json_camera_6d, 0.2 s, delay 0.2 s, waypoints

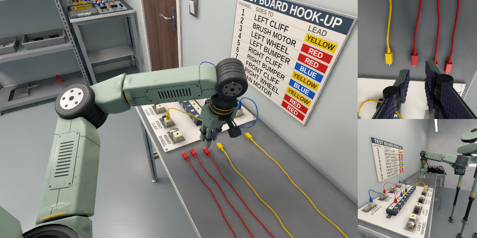R 98 58 674, -7 61 79, -88 33 -34, 22. Base. Camera 593, -4 -75 -66
{"arm": {"position": [0.098, 0.058, 0.674], "rotation": [0.471, 0.720, -0.510, -0.879, 0.335, -0.339], "gripper": 0.022}, "base": [0.000, 0.000, 0.000]}

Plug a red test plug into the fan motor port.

{"arm": {"position": [0.101, 0.069, 0.691], "rotation": [0.464, 0.724, -0.510, -0.883, 0.336, -0.328], "gripper": 0.022}, "base": [0.000, 0.000, 0.000]}
